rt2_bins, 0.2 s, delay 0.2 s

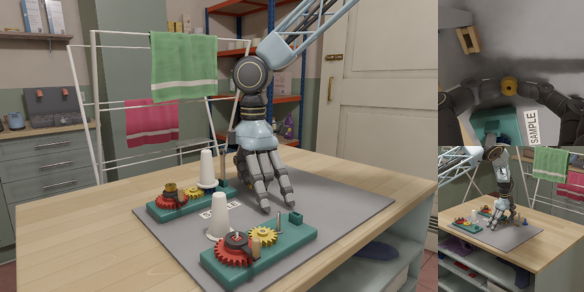R 762 -269 882, 0 0 -100, -81 59 0, 18, tips 0 -25 158, 30 112 167, 0 17 159, -30 108 170. Camera 502 322 1163, 50 -83 -26, -86 -51 -3

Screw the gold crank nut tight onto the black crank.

0 125 138 160 128 128 115 249 128 128 128 128 124 130 128 128 128 128 128 128
